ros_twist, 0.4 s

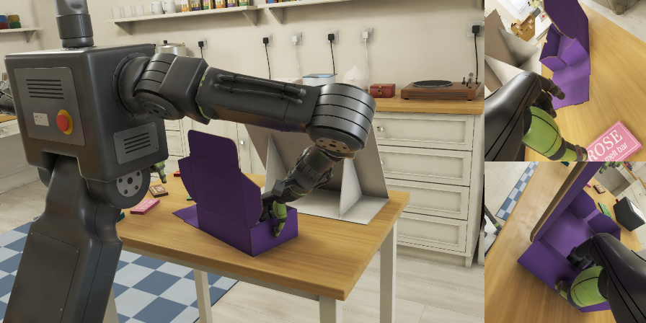R 295 -251 843, 2 8 -100, 12 99 8, 4, tips 16 39 123, 20 59 125, 4 58 124, -12 56 121, -28 56 109. L 336 209 893, 4 -16 -99, -11 98 -17, 55, tips 15 2 124, 15 -92 126, 6 -43 74, -10 -40 66, -21 -39 59. Base. Camera -545 -831 1335, 75 59 -29, 60 -80 -8

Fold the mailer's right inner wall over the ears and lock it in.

right_twist: {linear: {x: 0.001, y: -0.001, z: 0.000}, angular: {x: 0.00, y: 0.00, z: 0.00}}
right_gripper: {position: 0.000}
right_thumb: {thumb_x: 0.000, thumb_y: 0.000, thumb_z: 0.000}
right_index: {index_x: 0.000, index_y: 0.000, index_z: 0.000}
right_middle: {middle_x: 0.000, middle_y: 0.000, middle_z: 0.000}
right_ring: {ring_x: 0.000, ring_y: 0.000, ring_z: 0.000}
right_little: {little_x: 0.000, little_y: 0.000, little_z: 0.000}
left_twist: {linear: {x: 0.049, y: -0.088, z: -0.055}, angular: {x: 0.04, y: 0.00, z: -0.24}}
left_gripper: {position: 0.045}
left_thumb: {thumb_x: 0.001, thumb_y: -0.013, thumb_z: -0.007}
left_index: {index_x: 0.000, index_y: 0.015, index_z: -0.018}
left_middle: {middle_x: 0.000, middle_y: 0.000, middle_z: 0.000}
left_ring: {ring_x: 0.000, ring_y: 0.000, ring_z: 0.000}
left_little: {little_x: 0.000, little_y: 0.000, little_z: 0.000}
cmd_vel: {linear: {x: 0.000, y: 0.000}, angular: {z: 0.000}}
